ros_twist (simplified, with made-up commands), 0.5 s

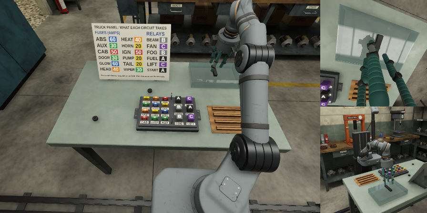R 708 -114 105, 17 1 -99, 85 -51 14, 54. Base. Head 2 54. Camera 14 172 646, 59 2 -81, 3 -100 0

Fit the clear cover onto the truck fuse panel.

twist: {linear: {x: 0.002, y: 0.001, z: -0.002}, angular: {x: -0.01, y: 0.00, z: 0.01}}
gripper: {position: 0.054}
cmd_vel: {linear: {x: 0.000, y: 0.000}, angular: {z: 0.000}}
head: {pan: 0.00, tilt: 0.00}
